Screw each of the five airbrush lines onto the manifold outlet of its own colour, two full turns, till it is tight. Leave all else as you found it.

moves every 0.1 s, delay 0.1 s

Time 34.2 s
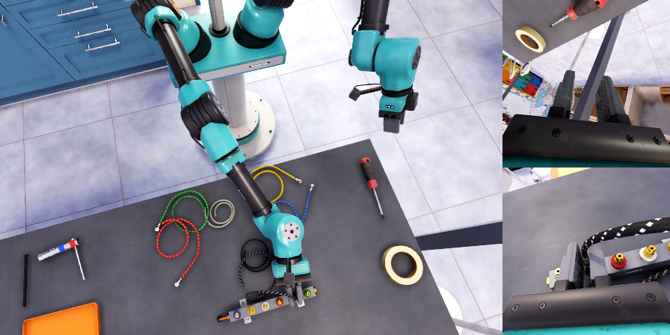C571 R526711224511531406401500489012 L596678338525585453556527578030

hold
R499500501500501500518
R499499503
R499497509
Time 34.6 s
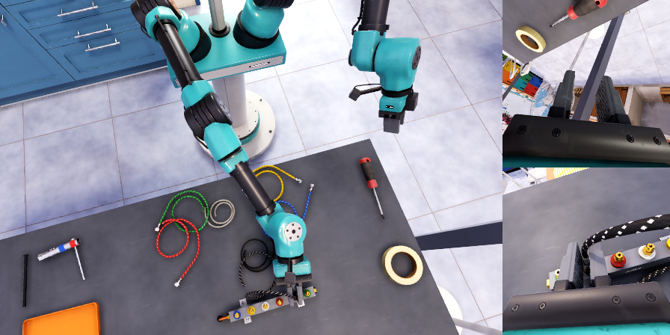C571 R526711224509531405400500490021 L596678338525585453556527578030

R499495515501501498500
R498493520502502493500
R498493523503504487500
R497494521506506479500
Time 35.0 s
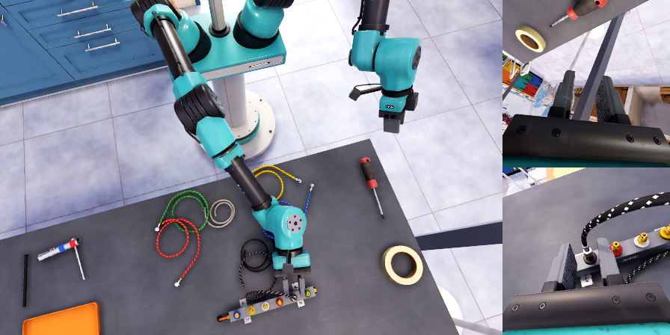C571 R525709231509532406401507493030 L596678338525585453556527578030

R498495519508509472500
R499495517508511468500
R500495517508511468500
R498495517508512468500
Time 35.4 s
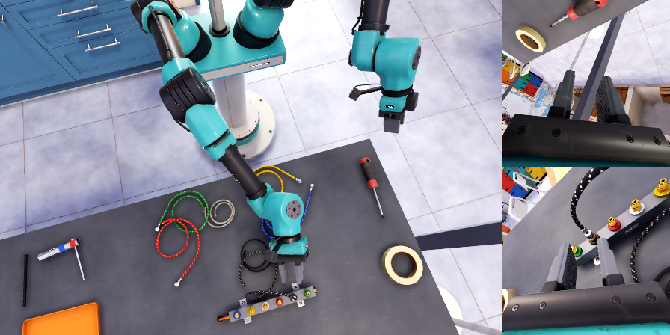C571 R525707240512537408413549509030 L596678338525585453556527578030

R498495516508512468500
R497495516509513468500
R495494516509514469500
R488492514509516472500
